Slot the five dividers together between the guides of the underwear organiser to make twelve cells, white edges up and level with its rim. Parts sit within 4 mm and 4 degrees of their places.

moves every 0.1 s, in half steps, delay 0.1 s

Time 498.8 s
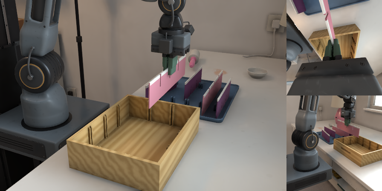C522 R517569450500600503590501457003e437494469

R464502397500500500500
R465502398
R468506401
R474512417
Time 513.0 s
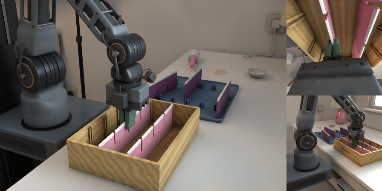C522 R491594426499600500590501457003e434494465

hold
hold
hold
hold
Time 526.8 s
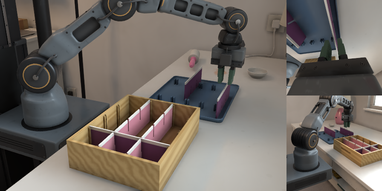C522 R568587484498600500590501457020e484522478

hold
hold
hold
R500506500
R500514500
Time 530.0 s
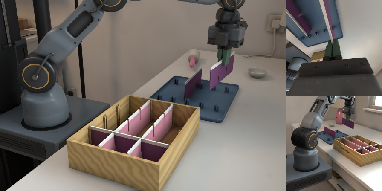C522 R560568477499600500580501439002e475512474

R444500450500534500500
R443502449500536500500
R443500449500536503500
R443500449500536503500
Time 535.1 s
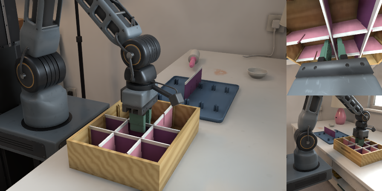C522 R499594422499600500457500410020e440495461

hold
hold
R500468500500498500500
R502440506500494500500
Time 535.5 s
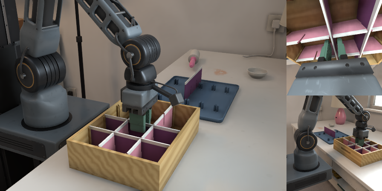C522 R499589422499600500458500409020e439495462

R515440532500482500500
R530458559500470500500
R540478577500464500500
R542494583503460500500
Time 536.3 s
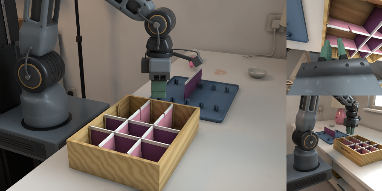C522 R515581454498600500509500400020e439494469

R543502584502462499500
R543502584503462500500
R545502583503462500500
R545502583500462500500
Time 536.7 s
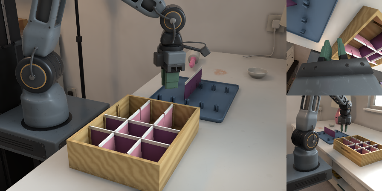C522 R523582470498600500533501406020e446496472

R543502584500462500500
R545502586502462499500
R543502584502462499500
R543500584502462499500
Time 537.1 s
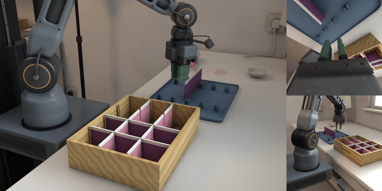C522 R534582491499600500562501421020e455500478

R542500583501462502500
R542502583501462502500
R543504584502462499500
R544506581502464499500
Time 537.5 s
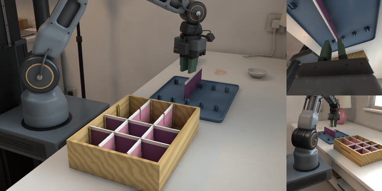C522 R543583510498600500582501443020e465506485

R536512569500468500500
R529520555502474499500
R516520531502484499500
R505516509
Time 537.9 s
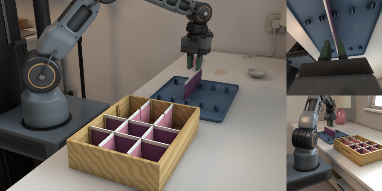C522 R548586520498600500590502456020e472512491

R502508499
hold
hold
R499500498
hold
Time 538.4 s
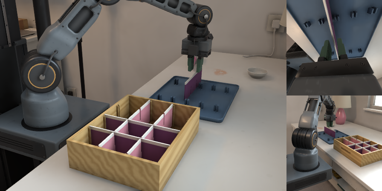C522 R548587520498600500590501457020e472513491

R499508498
R497516500499500498500
R498526501
R500530500
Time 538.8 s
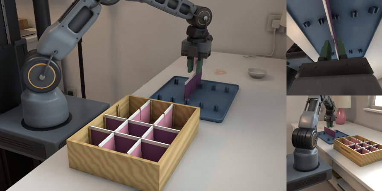C522 R548590520499600499590501457020e472513491

R502528499
R500518500
R500508500
hold
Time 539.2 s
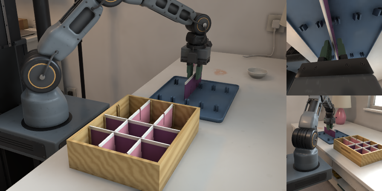C522 R548595520499600499590501456020e473514492

hold
hold
R500500500500500500480
hold
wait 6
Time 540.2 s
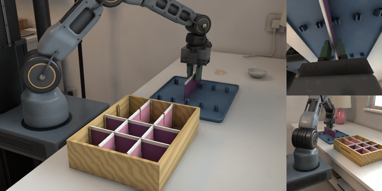C522 R548595520499600499590501456012e473514492

hold
hold
hold
hold
R500470500
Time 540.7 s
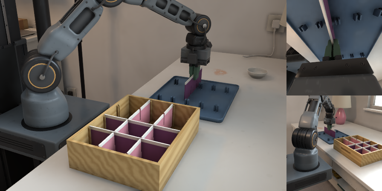C522 R548595520499600499590501456002e473514492

R500438500
R499416498
R499410498500502500500
R492418488500510500500
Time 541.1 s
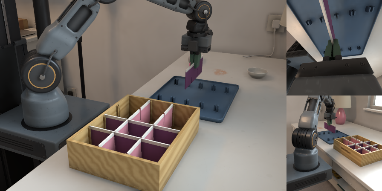C522 R548576519499600499589500455002e470511490

R486432475500520500500
R478456456500528500500
R470480441501532502500
R467492434500536500500
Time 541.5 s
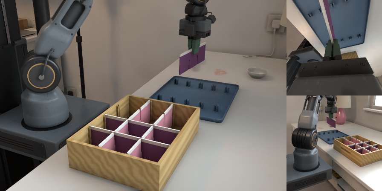C522 R543568511499600500580501440002e463505485

R464498433500536500500
R465502435498534501500
R465502432498536501500
R467500434500536500500
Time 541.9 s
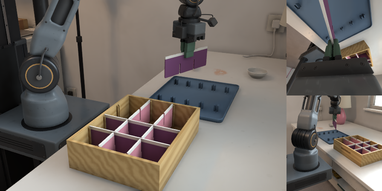C522 R536568496499600500560500420002e454499479

R465500435500536500500
R465502432500536500500
R465502432500536500500
R465500435500536500500
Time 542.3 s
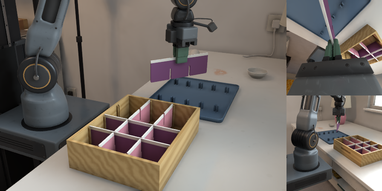C522 R529569481499600501536501407002e446496475

R465500435498536501500
R467500434498534501500
R467502434500534500500
R465502432500536500500
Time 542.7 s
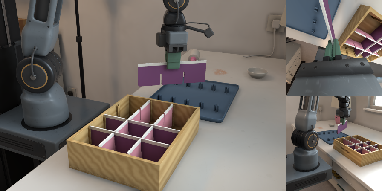C522 R521569467499600501510501401002e439494472

R465500435498536501500
R466500437498536501500
R467502434500536500500
R467504434500536500500
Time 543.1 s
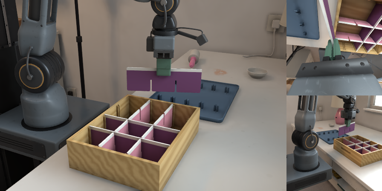C522 R513569450499600501479501402002e434493470

R468504435500534500500
R470510441498532501500
R474516451498528501500
R485518473500516500500
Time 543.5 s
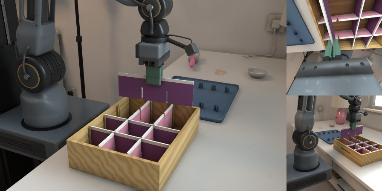C522 R507571439499600501459500409002e432493469

R495514491500506500500
R502508499
R501504502
hold
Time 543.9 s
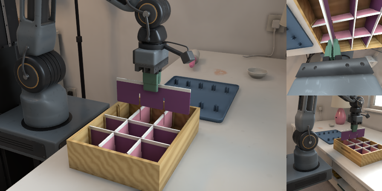C522 R507573438499600501457500410002e433493469

hold
R500506500
R500512500
R498516501
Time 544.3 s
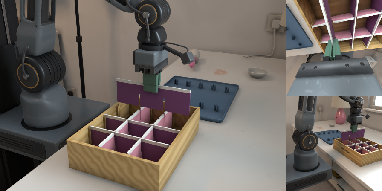C522 R507575438499600501457500410002e433493469

R498518501
R500522500
R502528499
R500532500
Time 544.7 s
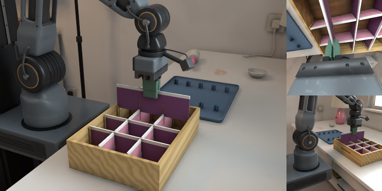C522 R507580438499600501457500410002e435494468

R500532500
R500530500
R500532500
R500532500
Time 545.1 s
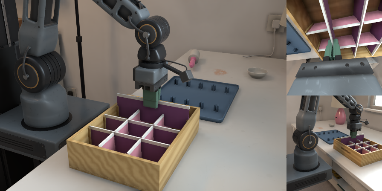C522 R507587438499600501457500410002e438494466

R500532500
R500528500
R500522500
R500512500
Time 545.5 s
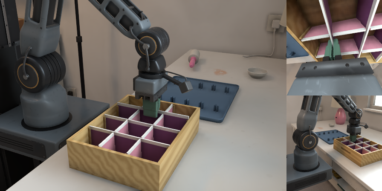C522 R507593438499600501457500410002e441495465

hold
hold
R500500500500500500518
hold
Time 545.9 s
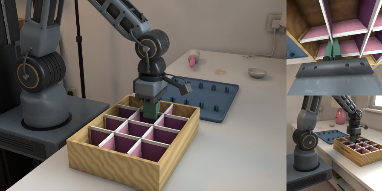C522 R507594438499600501457500410002e442495465

hold
hold
hold
hold
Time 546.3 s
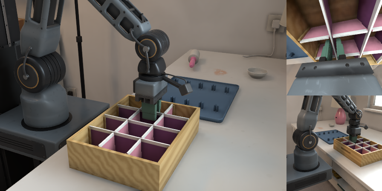C522 R507594438499600501457500410020e442495465

hold
hold
hold
hold
hold
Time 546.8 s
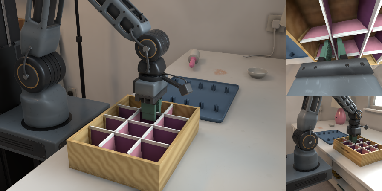C522 R507594438499600501457500410020e442495465

hold
hold
R500474500
R500448500
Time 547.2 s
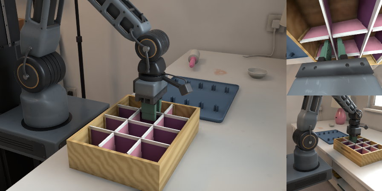C522 R507593438499600501457500410020e441495465

R496432501
R490430503
R478428508
R465434514
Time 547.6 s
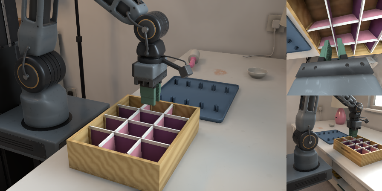C522 R505578439499600501457500410020e431493469

R452440520
R446446523
R452454520
R459464517
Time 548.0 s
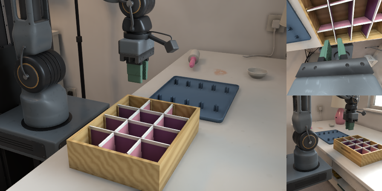C522 R495565443499600501457500410020e417493475

R477478510
R493492504
hold
hold
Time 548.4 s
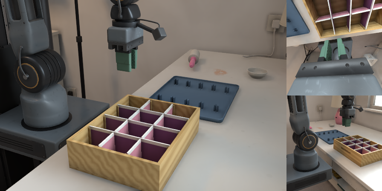C522 R491561445499600501457500410020e413493477

hold
hold
hold
hold
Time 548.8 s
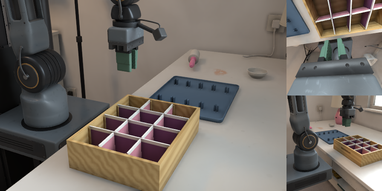C522 R491561445499600501457500410020e414493477

hold
hold
hold
hold
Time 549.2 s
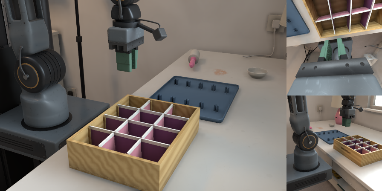C522 R491561445499600501457500410020e414493477

done
